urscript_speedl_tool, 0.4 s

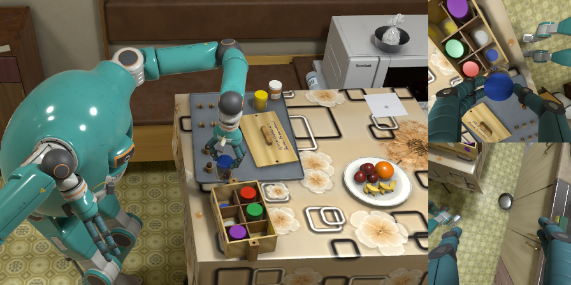R -227 1158 858, 37 92 -14, 36 -28 -89, 126, tips 0 -75 146, 12 74 147, -12 74 147. L 78 1299 1265, -3 100 1, -93 -3 37, 42, tips 0 30 145, 12 -29 146, -12 -29 146. Base. Camera 2241, 2 70 72, 100 -3 0

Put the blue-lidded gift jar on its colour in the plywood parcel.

speedl(in_tool([0.000, 0.000, 0.000, 0.00, 0.00, 0.00]), a=5) # right
rq_move(0) # right
set_thumb([0.000, 0.000, 0.000]) # right
set_index([0.000, 0.000, 0.000]) # right
set_middle([0.000, 0.000, 0.000]) # right
speedl(in_tool([0.086, -0.059, 0.044, -0.01, 0.00, 0.41]), a=5) # left
rq_move(200) # left
set_thumb([0.000, 0.000, 0.000]) # left
set_index([0.000, 0.000, 0.000]) # left
set_middle([0.000, 0.000, 0.000]) # left
set_base([0.000, 0.000, 0.000])
